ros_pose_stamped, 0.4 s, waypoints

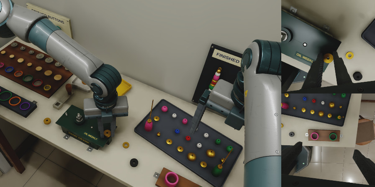R 523 -475 292, 0 0 -100, 0 -100 0, 128. L 497 -144 60, 0 0 -100, 68 -74 0, 24. Camera 136 -456 822, 57 32 -76, 55 -83 7
right_pose: {position: {x: 0.5229, y: -0.4746, z: 0.2919}, orientation: {x: -1.000, y: 0.000, z: 0.001, w: 0.001}}
right_gripper: {position: 0.1280}
left_pose: {position: {x: 0.4966, y: -0.1444, z: 0.0601}, orientation: {x: -0.932, y: -0.363, z: 0.001, w: 0.001}}
left_gripper: {position: 0.0237}

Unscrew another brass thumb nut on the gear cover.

right_pose: {position: {x: 0.5229, y: -0.4746, z: 0.2924}, orientation: {x: -1.000, y: 0.000, z: 0.001, w: 0.000}}
left_pose: {position: {x: 0.4967, y: -0.1446, z: 0.0609}, orientation: {x: -0.804, y: -0.595, z: 0.002, w: 0.001}}
left_gripper: {position: 0.0000}
